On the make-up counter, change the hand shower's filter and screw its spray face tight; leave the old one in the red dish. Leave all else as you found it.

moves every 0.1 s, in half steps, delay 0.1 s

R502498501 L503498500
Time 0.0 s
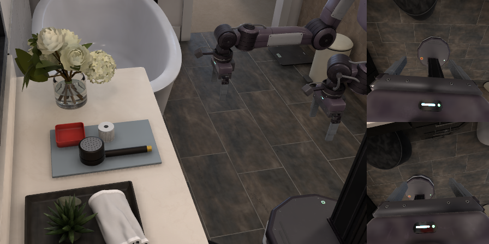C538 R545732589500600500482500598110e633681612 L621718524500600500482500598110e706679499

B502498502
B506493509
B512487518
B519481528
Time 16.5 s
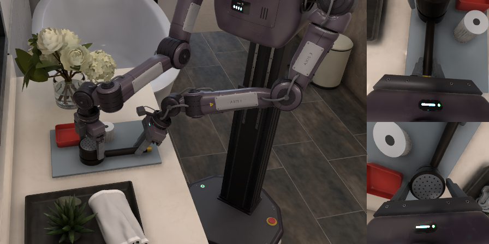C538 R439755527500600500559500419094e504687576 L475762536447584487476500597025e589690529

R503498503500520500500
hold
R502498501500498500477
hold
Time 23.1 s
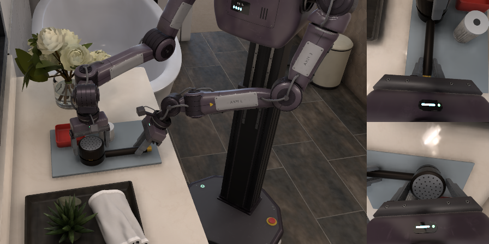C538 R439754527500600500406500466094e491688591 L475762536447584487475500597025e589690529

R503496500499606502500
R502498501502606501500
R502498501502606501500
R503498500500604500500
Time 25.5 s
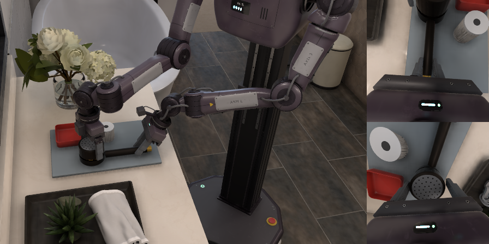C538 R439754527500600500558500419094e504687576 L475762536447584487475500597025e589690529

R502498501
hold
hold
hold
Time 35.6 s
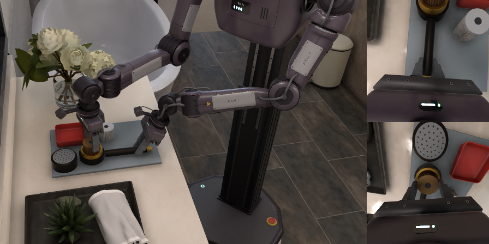C538 R439749528500600500452500588054e504692591 L475763536450586488476500597025e587688527

R483454517500560500500 L503514500
R465462536500562500500
R441482565500562500500
R421498583500560500500
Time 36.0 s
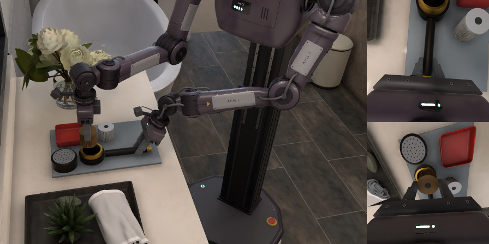C538 R435739532500600500494500600054e500692592 L475763536451586488476500597025e586688527

R421510583501560498500
R437516567503556500500
R463518542502542501500
R487514515500526503500
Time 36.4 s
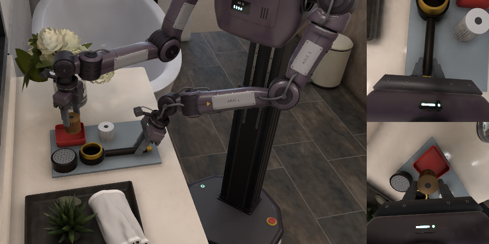C538 R419741548501600500539500592054e494690594 L475763536451586488476500597025e587688527

R500508503
R502502501500502500500
hold
hold
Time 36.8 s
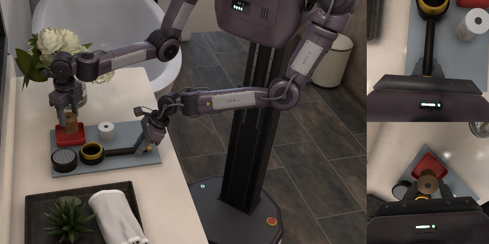C538 R417743550500600500550500587054e494690594 L475763536451586488476500597025e587688527

R503518500 L503510500500498500500
R503536500 L503508500499498502500
R503544500 L503506500499498504500
R503540500 L503504500498500506500
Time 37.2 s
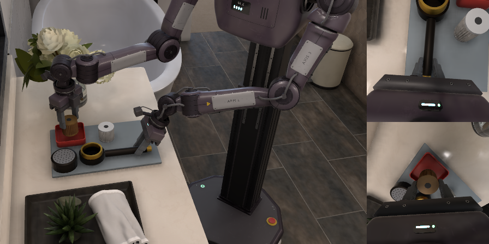C538 R417747550500600500550500587054e495690592 L475763536451586488476500597025e587688527

R503526500 L503502500498500506500
R503512500 L503500500499500507500
hold
hold
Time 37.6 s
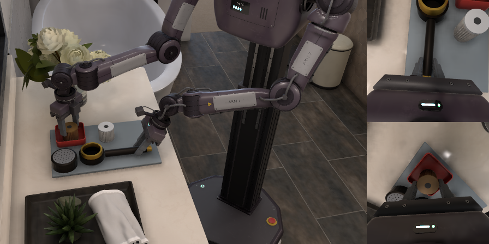C538 R417754550500600500550500587054e496690590 L475763536448585487476500597025e588689526

hold
R503502503500500500518
hold
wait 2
R503500500
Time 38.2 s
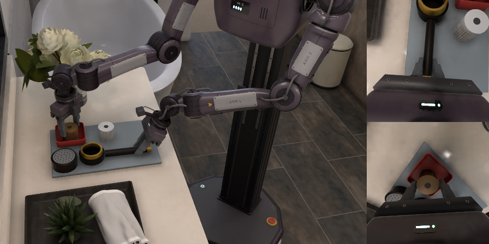C538 R417754550500600500550500587066e496690590 L475763536447584488476500597025e588689526

hold
R504494501500500500508
R504478501
R512462502
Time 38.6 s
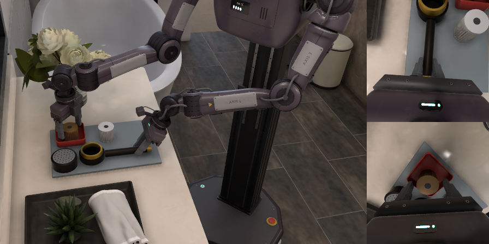C538 R417754550501600500550500587080e496690590 L475763536447584487476500597025e588689526

R542460506
R576468511
R601482516
R609494515
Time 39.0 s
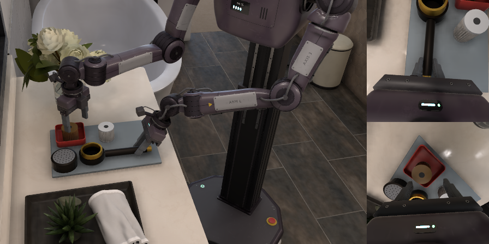C538 R425747551500600500550500587080e501693597 L475763536447584487476500597025e588689526

R594500512
R570500509
R542500506
R522500502
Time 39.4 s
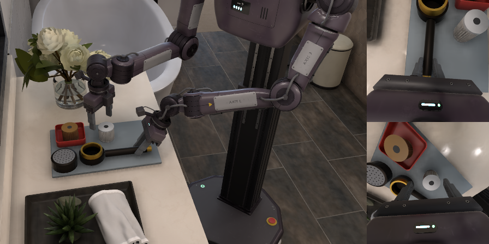C538 R445746554500600500550500587080e513696609 L475763536447584487476500597025e588689526

R509500502
hold
hold
hold
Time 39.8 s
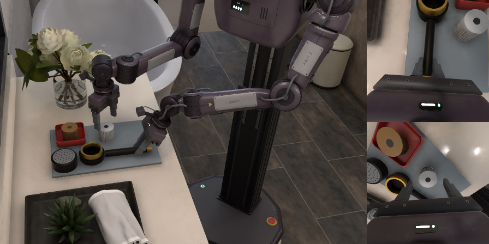C538 R447746554501600500550500587080e514696611 L475763536447584487476500597025e588689526

R503522500
R504544501502500501488
R507540501
R504526501
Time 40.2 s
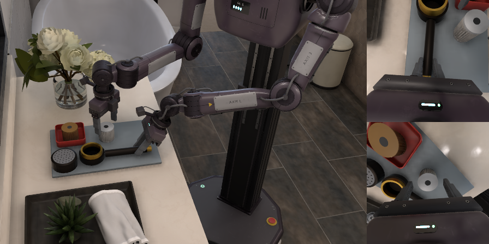C538 R447753555501600501550499587080e516696609 L475763536447584487476500597025e588689526

R504512501
hold
hold
R502498501500500500482
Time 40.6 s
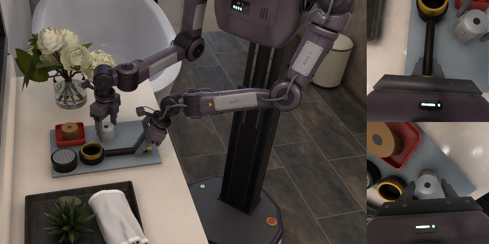C538 R448755554500600501550499587068e517696607 L475763536447584487476500597025e588689526

hold
hold
R503498500
R503498500499500502496
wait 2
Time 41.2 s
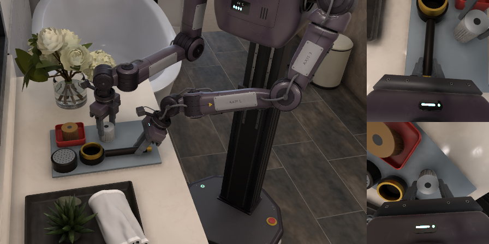C538 R448755554500600500550500587054e517696607 L475763536447584487476500597025e588689526

R503482500
R501464498
R499450494
R497442482500498500500
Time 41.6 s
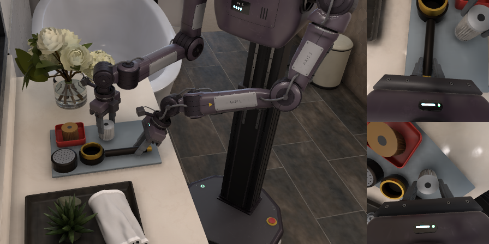C538 R447752554500600500550500587053e516696609 L475763536447584487476500597025e588689526

R487450456500482500500
R479468431500464500500
R475484420500446500500
R478492423500432500500
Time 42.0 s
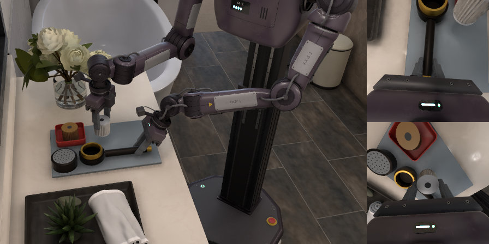C538 R444742545500600500537500593053e508695606 L475763536447584487476500597025e588689526

R483496436498428499500
R487500453497430500500
R493502468499448502500
R498502480500470500500
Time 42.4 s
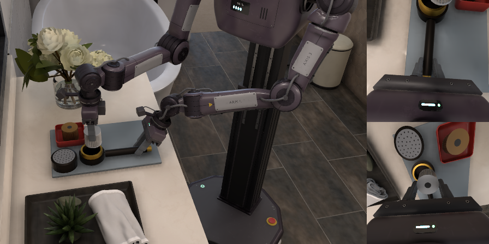C538 R440742531501600500485500599053e503693594 L475763536447584487476500597025e589689526

R499500489500486500500
R501500496
hold
hold
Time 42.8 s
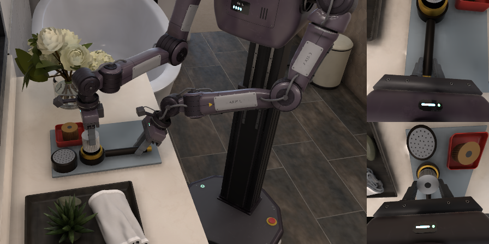C538 R439742528500600500471500596053e502692591 L475763536447584487476500597025e589689526

R503506500
R503512500
R503518500
R503522500
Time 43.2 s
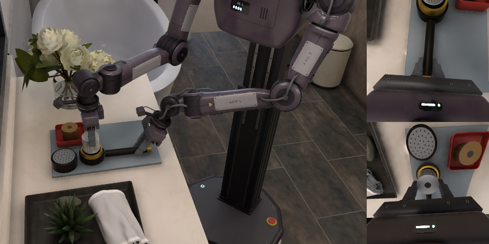C538 R439744527501600501471500596053e502692591 L475763536447584487476500597025e589689526

R503528500
R503534500
R503538500
R503534500
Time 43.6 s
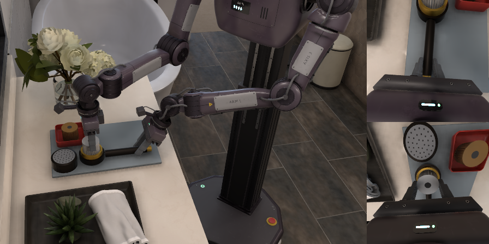C538 R439750528500600501471500596053e503692590 L475763536447584487476500597025e588689526

R503524500499500502500
R503516500
R503510500
hold
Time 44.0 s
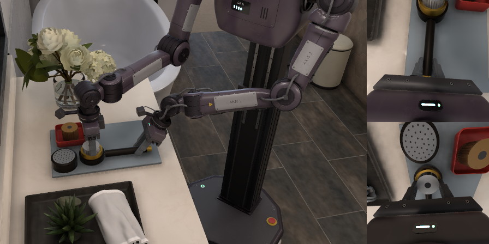C538 R439754528500600500471500596054e503692590 L475763536447584487476500597025e588689526

hold
R503510500500500500518
hold
hold
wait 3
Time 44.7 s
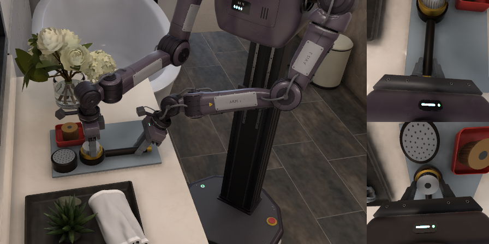C538 R439754528500600500471500596059e503692589 L475763536447584487476500597025e588689526

hold
hold
R503496503
R503484503
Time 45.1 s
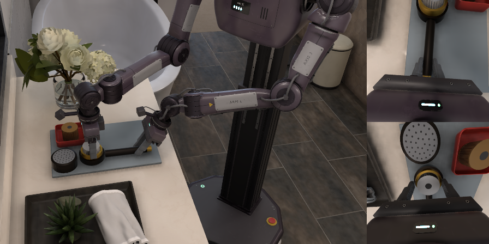C538 R439754527500600501471499596071e503692589 L475763536447584487476500597025e588689526

R498466499498492499532
R488456495498474499500
R466462488499454502500
R441478477500438500500
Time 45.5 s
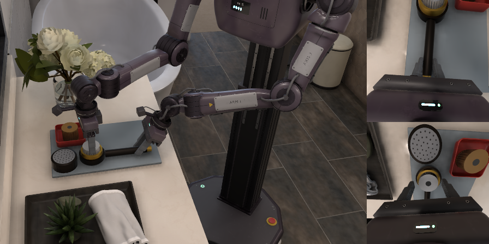C538 R436748526500600500458500591072e502692590 L475763536447584487476500597025e589689526

R429488470500430500500
R433496471500426500500
R450504479500438500500
R466506488499460502500
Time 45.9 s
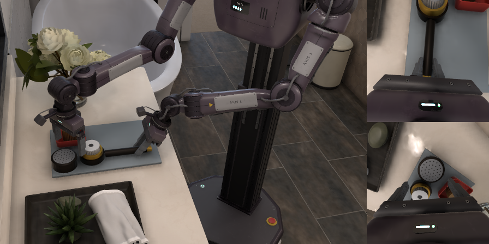C538 R421747520501600501418500557103e490684582 L475763536447584487476500597025e589689526

R482508493499480502500
R495506496499492502500
hold
R502498501
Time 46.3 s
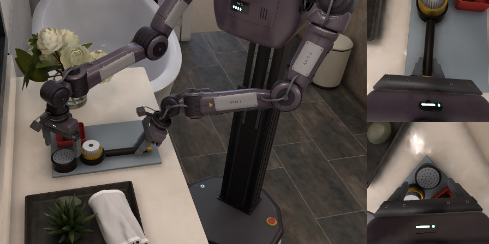C538 R418748519500600500411500545103e485680579 L475763536447584487476500597025e589689526

R502498501
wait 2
R503516503
R503538503
R502552501
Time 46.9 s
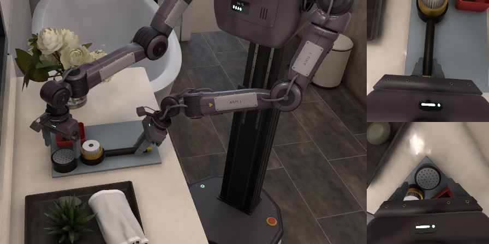C538 R417749519500600500411500545103e484680579 L475763536447584487476500597025e589689526

R502554501500500500493
R504538501
R504520501
R504506501
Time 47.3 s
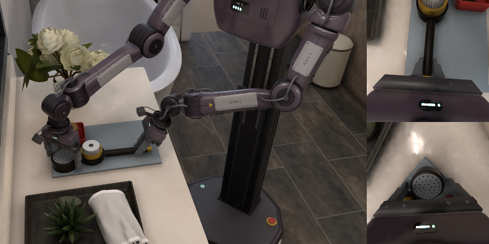C538 R417761519500600500411500545103e481676576 L475763536447584487476500597025e589689526

hold
hold
R504496501500500500474
hold
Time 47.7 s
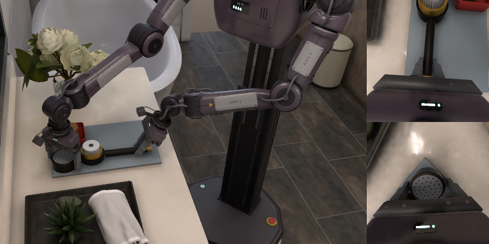C538 R417763519500600500411500545096e481676576 L475763536447584487476500597025e589689526

hold
R503496503
hold
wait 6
R504488501
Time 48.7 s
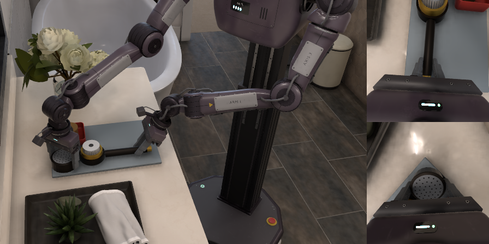C538 R417763519500600500411500545082e481676576 L475763536447584487476499597025e589689526

R506480502
R506466502
R503454503500496500500
R502446501500478500500
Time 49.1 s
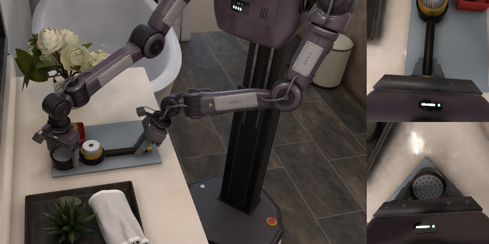C538 R417759519500600500411500545082e482678577 L475763536447584487476500597025e589689526

R504444501500456500500
R507450504500432500500
R515464507500414500500
R530474511500406500500
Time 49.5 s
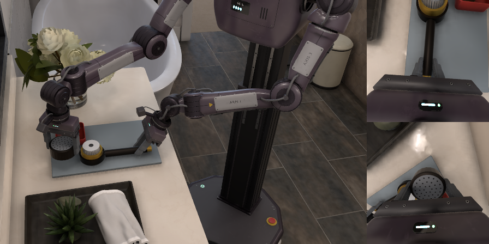C538 R418748519500600500401500515082e484680580 L475763536447584487476499597025e589689526

R543482517500406500500
R556490520501408498500
R561496524501406498500
R556498523500406500500
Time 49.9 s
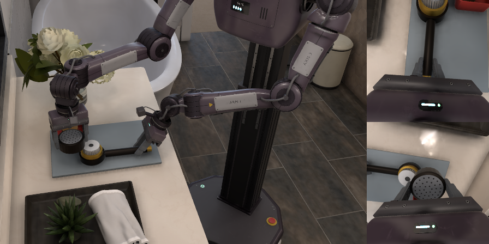C538 R426744522500600500416500446082e488684584 L475763536447584487476499597025e589689526

R549500519500406500500
R538502513501406498500e513506500
R528504510501408498500
R519504508500406500500
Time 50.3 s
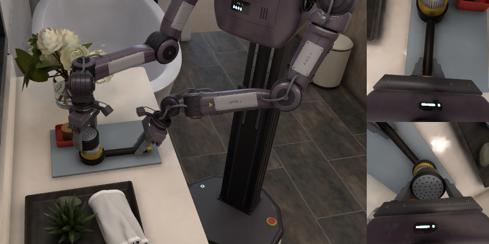C538 R435744526499600500465500407082e494688586 L475763536447584487476499597025e589689526

R512504505500410500500e492498501
R506502502501434498500e494498501
R504500501500462500500
R503498500500484500500
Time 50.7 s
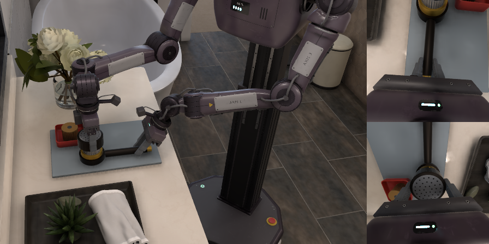C538 R439746528500600501535500406082e494688586 L475763536447584487476500597025e589689526

R503498503500496500500
hold
R504498501
R504500501
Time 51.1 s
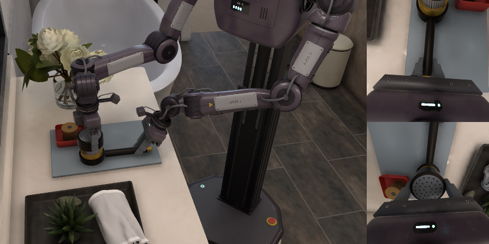C538 R438746528500600500542500409082e493688587 L475763536447584487476500597025e589689526

R503510503500500500500
R503522503
R503528503
R503528503
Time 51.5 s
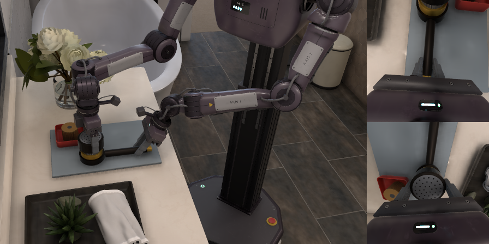C538 R439749528500600500542500409082e492688589 L475763536447584487476500597025e589689526

R502522501
R503514500
hold
R503502503
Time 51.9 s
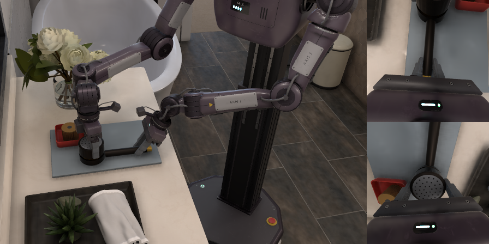C538 R439754528500600500542500409082e489687592 L475763536447584487476500597025e589689526

hold
hold
R503502503500544500500
R503502500500588500500e533516498
R503502500500602500500
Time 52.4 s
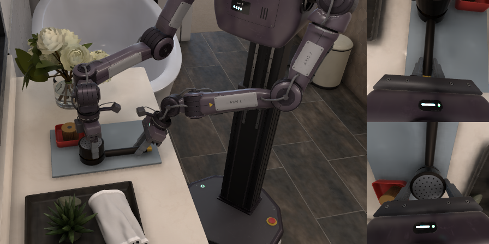C538 R439754528500600500530500405082e490688592 L475763536447584487476500597025e589689526

R503502500500604500500
R503502500500606500500
R502502501498606499500
R502502501498604499500
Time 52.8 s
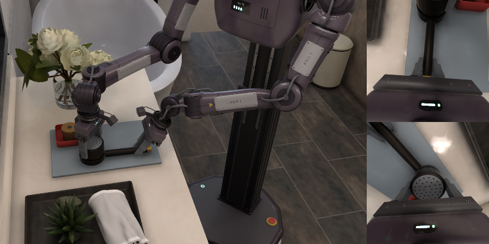C538 R439754528500600500454500411082e497691592 L475763536447584487476500597025e589689526

R502502501500606500500
R502500501500606500500
R502500501500604500500
R502500501500604500500
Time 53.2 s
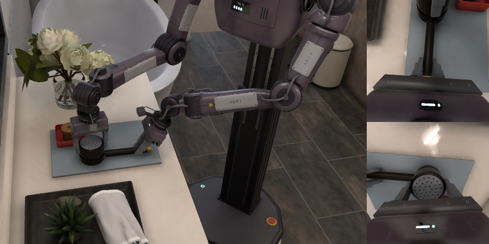C538 R439754527500600500405500469082e501692592 L475763536446584487476500597025e589689526

R502500501500606500500
R502500501500606500500
R502500501500604500500
R502500501500604500500
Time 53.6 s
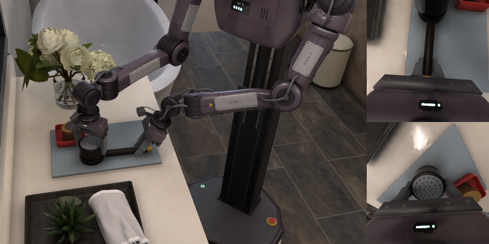C538 R438754527500600500411500546082e503692591 L475763536446584487476500597025e589689526

R502500501500604500500
R503500503500606500500
R503500503500606500500
R503500503500604500500
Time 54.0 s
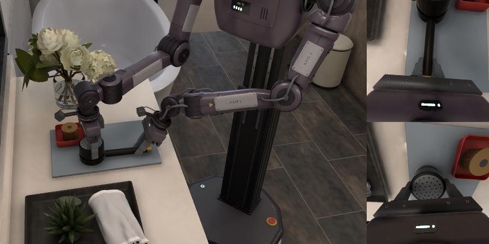C538 R438754528500600500470500595082e504692588 L475763536446584487476500597025e589689526

R503500503500602500500
R503500503500602500500
R503500503500602500500
R503500503500602500500
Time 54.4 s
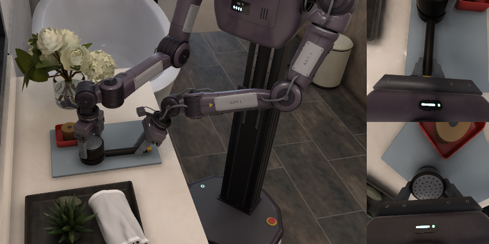C538 R438754528500600500538500593082e504690584 L475763536446584488477500597025e589689526

R503500503500602500500
R504500501500604500500
R504500501500604500500
R504500501498602499500
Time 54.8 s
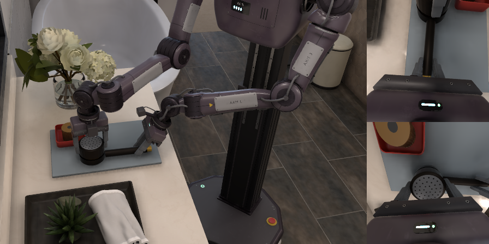C538 R438754528500600500596500529082e504687576 L475763536446584488477499597025e589689526

R503500500498602499500
R503498500500602500500
R503498500500602500500
R503498500500602500500
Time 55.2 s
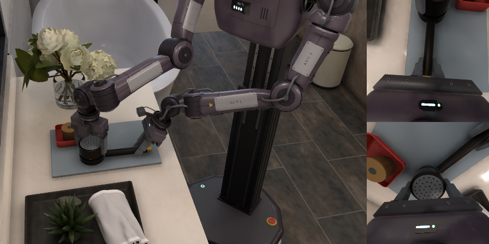C538 R439755528500600500592500461082e505682567 L475763536446584488477499597025e589689526

R503498500500602500500
R503498500500602500500
R503500500500596500512
R503500500500560500500e496490492
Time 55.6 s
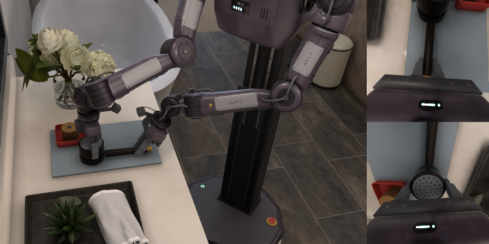C538 R439755528500600500529500404082e507676560 L475763536446584488477499597025e589689526

hold
hold
R502496501
hold
